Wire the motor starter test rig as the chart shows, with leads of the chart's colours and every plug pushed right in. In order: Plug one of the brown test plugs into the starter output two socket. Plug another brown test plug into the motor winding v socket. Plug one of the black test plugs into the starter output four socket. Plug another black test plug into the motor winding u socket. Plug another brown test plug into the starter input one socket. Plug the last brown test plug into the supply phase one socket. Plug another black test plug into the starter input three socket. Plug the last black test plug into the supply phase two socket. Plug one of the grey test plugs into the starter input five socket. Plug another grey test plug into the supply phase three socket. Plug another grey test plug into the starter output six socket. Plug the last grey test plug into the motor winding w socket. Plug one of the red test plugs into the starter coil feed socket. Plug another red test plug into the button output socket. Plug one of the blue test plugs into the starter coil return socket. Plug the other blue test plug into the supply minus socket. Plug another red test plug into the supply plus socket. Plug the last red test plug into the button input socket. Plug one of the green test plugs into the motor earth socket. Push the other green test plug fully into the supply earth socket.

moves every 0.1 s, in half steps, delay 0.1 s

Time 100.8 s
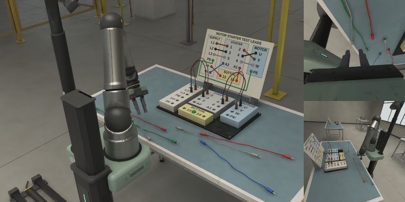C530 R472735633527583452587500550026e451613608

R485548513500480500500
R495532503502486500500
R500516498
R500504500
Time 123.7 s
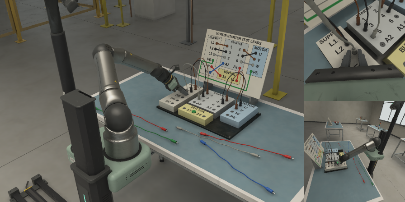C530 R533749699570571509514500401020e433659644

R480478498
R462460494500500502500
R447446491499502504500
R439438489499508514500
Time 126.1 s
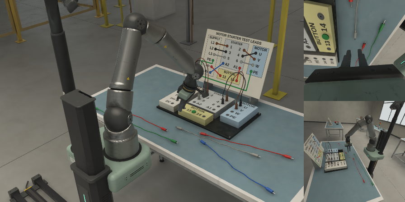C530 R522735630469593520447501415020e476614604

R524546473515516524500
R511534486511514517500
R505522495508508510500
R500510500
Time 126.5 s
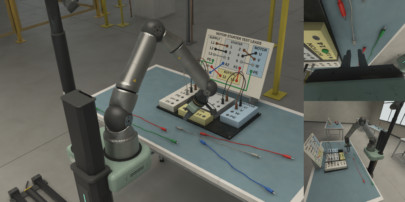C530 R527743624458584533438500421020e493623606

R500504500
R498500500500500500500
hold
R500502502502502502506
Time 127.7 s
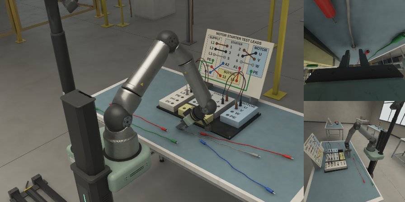C530 R518759631444571543438499421026e507638612

R500508500
hold
hold
hold
R500500498500500500474
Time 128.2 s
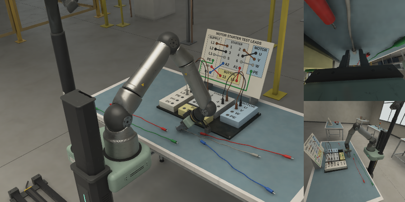C530 R518761631444571543438500421026e508640613

hold
R500500500
hold
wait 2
R500492500
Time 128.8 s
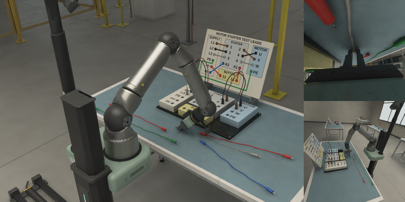C530 R518761631444571543438500421012e508640613

R502480500498498498500
R503462503494492490500
R503446505489486483500
R505438507484482478500
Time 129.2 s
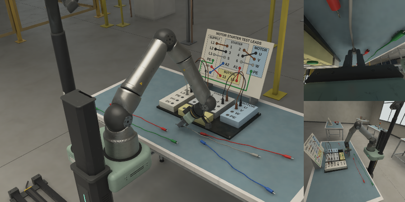C530 R519755632446575539442500419012e505635612

R509436508483480476500
R514436511483480474500
R517436514486478472500
R526444520488478471500e437470497
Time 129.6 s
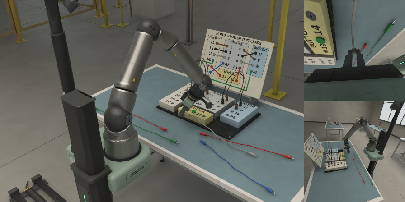C530 R521741634457588522454500411012e489623610

R534452524488478471500
R541466527488478471500
R549478529490480471500
R551486529490480469500
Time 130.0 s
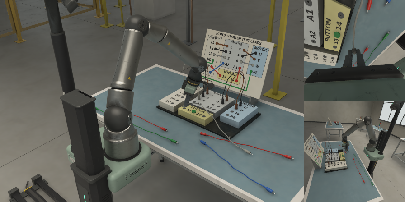C530 R529731639475597508470500405012e477618610

R551490529493478468500
R551492529495478468500
R551494527495480468500
R549494527497480469500
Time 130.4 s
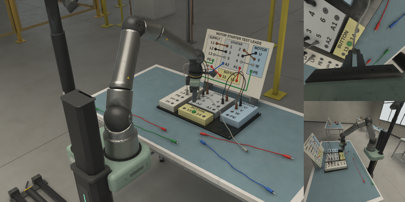C530 R540729645498600500485500401012e473620614

R549492527499478469500
R550494525499478469500
R550498525499480467500
R548500525501480467500
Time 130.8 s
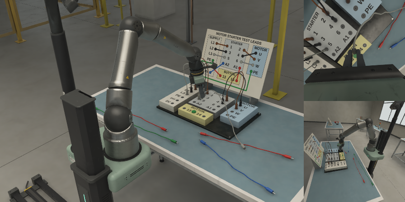C530 R551728651521598500502500400012e470622617

R548504525503478468500
R546510522505478468500
R544516522507480469500
R545520520507480469500
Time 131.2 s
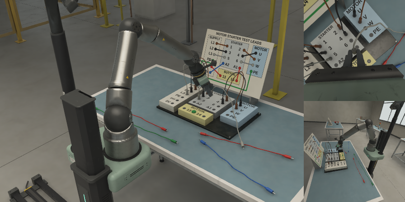C530 R562729657543590508518500402012e469624620

R541526519507478469500
R536534514509480469500
R527536510510482473500
R515534505509486479500
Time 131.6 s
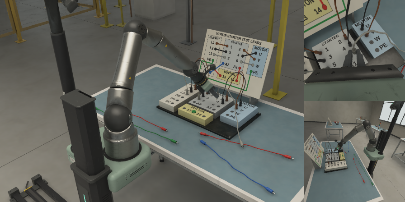C530 R570735660561577520533499405012e474627622

R508528502507490487500
R504520501
R502514500
hold
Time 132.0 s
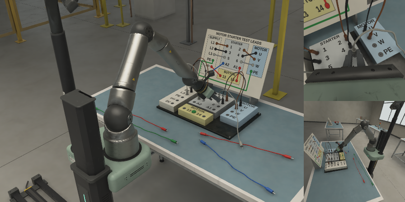C530 R572741661565571527538500408012e481629622

hold
hold
R498506498
R497514497498498502500
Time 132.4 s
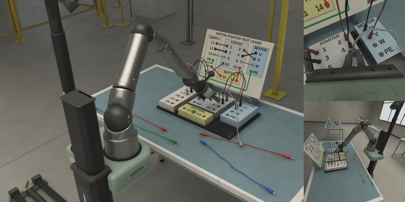C530 R572741661565571527538500408012e481630622

R498516498
R500512498
R500510500
R500512500
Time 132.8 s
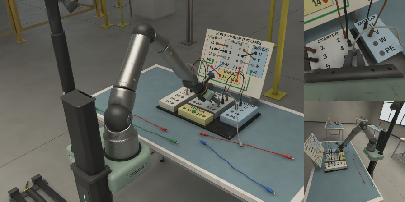C530 R572744661564572527539500408012e483631623

R500514500
R500518498
R500522498
R500522498
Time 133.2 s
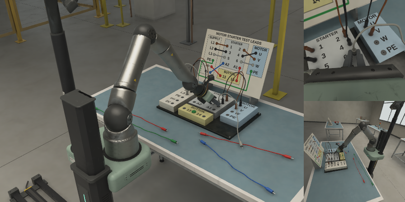C530 R572747661565571527539500408012e484632624

R500524498
R500522498
hold
hold
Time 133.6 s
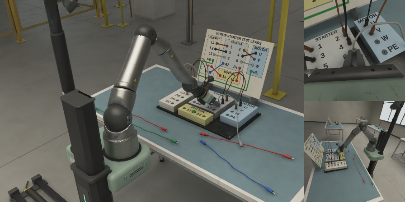C530 R572748661566570528539500408012e485634625

R498514498
R498506498
hold
hold
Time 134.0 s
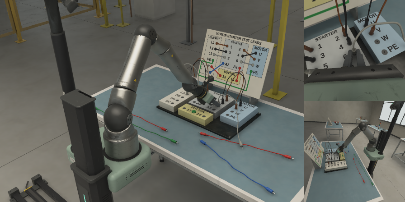C530 R572748661565571528539500408012e484633624

R500504498500500502514
R500504498500500502508
hold
R500500500
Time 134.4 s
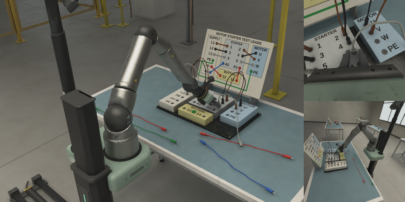C530 R572749661565571527539500408019e485633624

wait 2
R494494499
R487486495
R476472489500500502500
R467462485497496503500
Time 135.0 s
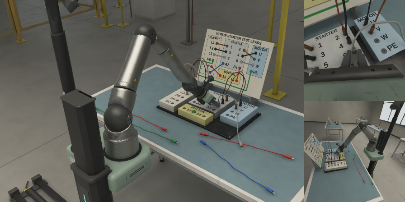C530 R570747660564571527539500408020e484632623

R461456483494488511500
R461454481490482518500
R464452478489480522500
R464452476487476524500
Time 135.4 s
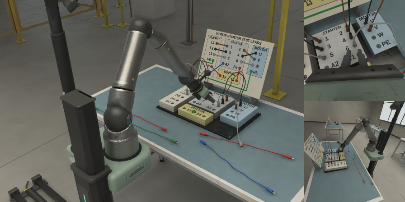C530 R563738657556577529546499411020e481621613

R472454469485476523500
R480456461485476523500
R490464451483474523500
R504474444481474520500
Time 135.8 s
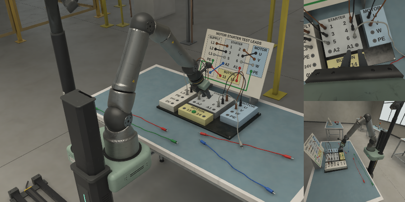C530 R556728650537588528561500421020e484611593

R513484441481476520500
R519490439481476520500e527504477
R527496440480476518500
R529500443478476518500
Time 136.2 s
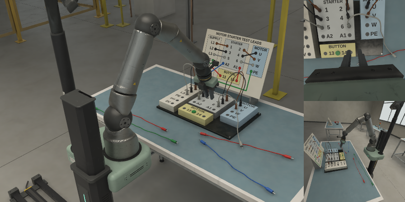C530 R558723637519596520575500434020e490610584

R534504446478476518500
R538504447478476516500
R543508452477476513500
R545510454475476511500
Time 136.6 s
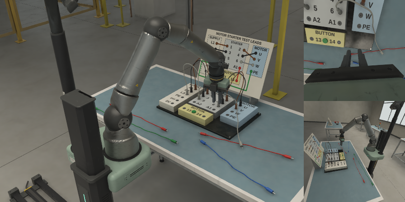C530 R565724625503600506586500449020e498614584

R544514456475476511500
R544514456476476509500
R543516454474476509500
R541520454474476507500
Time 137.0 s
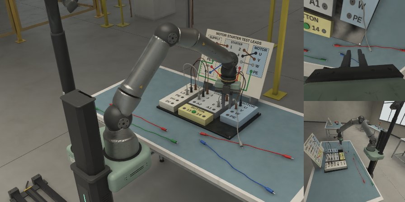C530 R575726615495599488594500466020e508622587

R536526455474476507500
R532532456472476504500
R526542465473476502500
R520546474473476502500
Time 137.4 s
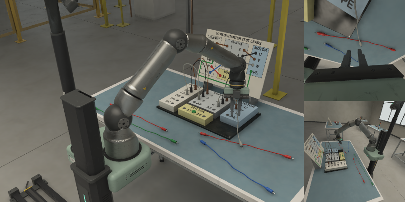C530 R583732605494594467599500484020e516630592

R514544485473476500500
R506538491476478499500
R503528497482484500500
R500518500490490500500
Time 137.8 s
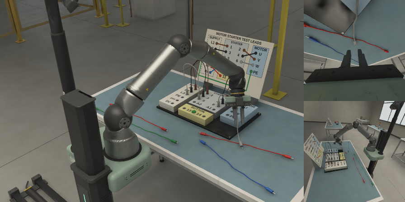C530 R586741600501586449600500501020e519639599

R500508500496496499500
hold
hold
R501512484496500499500
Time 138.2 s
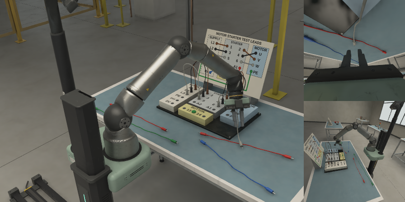C530 R587744600503583445600500506020e519641602

R501524466494500499500
R501542455494500501500
R503554456494500499500
R503556468496500499500
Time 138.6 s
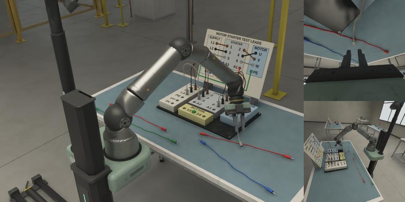C530 R587749594503581442600500506020e521643602

R500546482498500500500
R500532492
R500520498
R502508500
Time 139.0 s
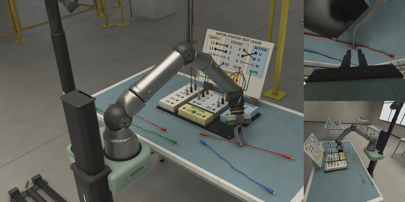C530 R587759589504580440600500506020e524649603

R500502500
hold
hold
R500500500500500500480
hold
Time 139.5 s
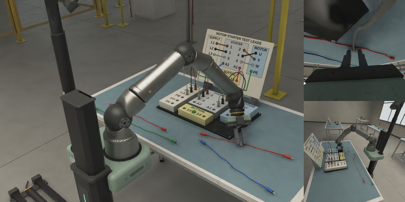C530 R587760589504580440600500506020e524649603

hold
hold
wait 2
R500488500
R500474500504500501500
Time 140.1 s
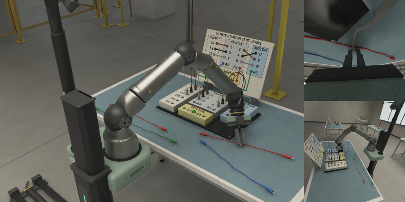C530 R587760589504580440600500506012e524649603

R500452502514500501500
R502434502522500501500
R501422506530502502500
R499420512536502504500
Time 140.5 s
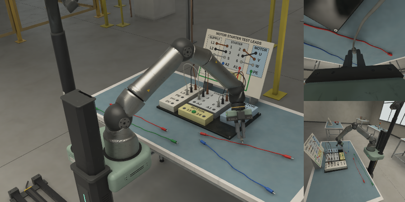C530 R587750590504585448600499506012e521640597

R502422521538502502500
R501428531538502502500
R502446547536502502500
R503464560536500502500
